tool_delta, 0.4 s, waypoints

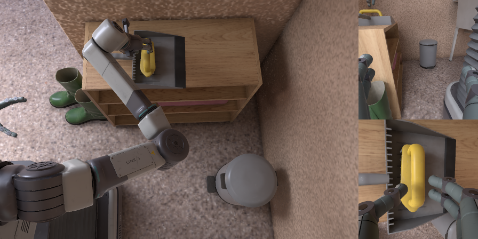R -124 935 539, 29 90 32, 94 -33 6, 30, tips 0 -24 145, 12 23 147, -12 23 147. L -640 1087 315, 99 7 -10, -11 8 -99, 126, tips 0 75 145, 12 -74 147, -12 -74 147. Camera 1676, 2 96 27, 100 -2 0

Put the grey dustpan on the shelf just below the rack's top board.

R491491459486531467499t500500500i500500500m500500500 L500500500
